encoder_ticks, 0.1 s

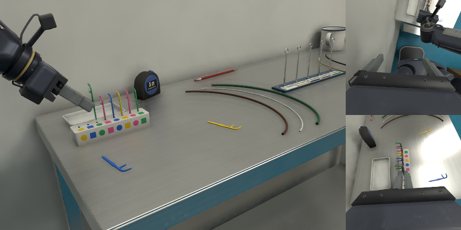R joints -29 56 16 97 -96 57 117, 536 59 874, 70 -12 -71, -17 -99 0, 5. L joints 41 -27 48 99 -1 92 3, 289 195 1176, 17 0 -99, 0 -100 0, 110. Torso joints 466. Camera 289 -514 1089, 58 72 -39, 76 -65 -6
1718,2690,2230,3156,953,2695,3384,5,2516,1738,2589,3170,2039,3092,2079,110,466

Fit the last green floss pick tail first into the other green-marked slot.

1719,2695,2227,3157,947,2693,3390,0,2516,1738,2589,3170,2039,3092,2079,110,466
